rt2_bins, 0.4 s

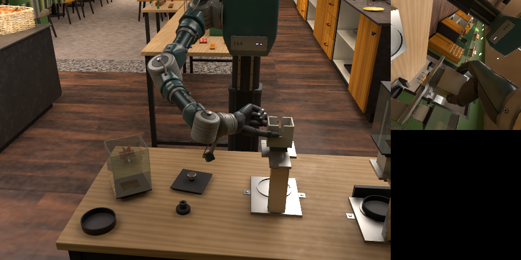R 511 126 233, -7 98 -18, -100 -7 -1, 56, tips 15 12 124, 23 83 125, 7 83 125, -10 43 56, -22 42 51. Base. Camera 1563 112 749, -88 -18 -45, -19 98 -2

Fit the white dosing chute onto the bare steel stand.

0 128 128 123 127 128 128 145 128 128 128 128 128 128 128 128 128 128 128 128 128 128 128 128 128 128
